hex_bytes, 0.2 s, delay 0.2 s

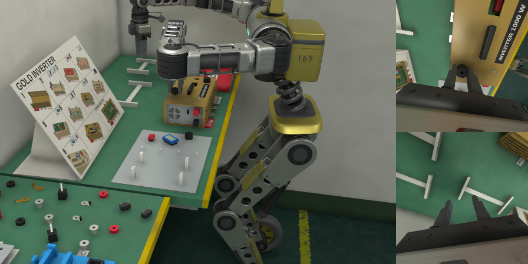R -209 574 1703, 0 100 0, 44 0 -90, 47. L -59 604 1410, 0 100 0, 97 0 -25, 23. Base. Camera 710, 2 48 88, 100 -3 0

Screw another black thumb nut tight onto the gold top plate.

8008008008008008009378007FD862800800800FFF800800800
